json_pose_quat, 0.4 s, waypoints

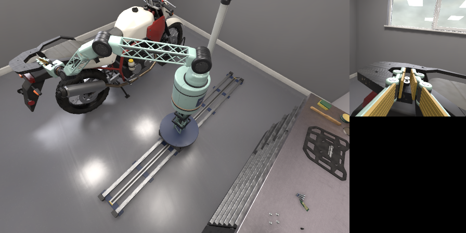R -1077 -700 1034, -98 -17 -9, -17 98 -1, 14. Base. Camera 447 -881 2066, -28 45 -85, 75 65 10
{"arm": {"position": [-1.077, -0.700, 1.034], "rotation": [0.673, 0.061, -0.735, 0.063], "gripper": 0.014}, "base": [0.000, 0.000, 0.000]}

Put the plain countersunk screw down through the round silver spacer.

{"arm": {"position": [-1.077, -0.700, 1.028], "gripper": 0.000}}
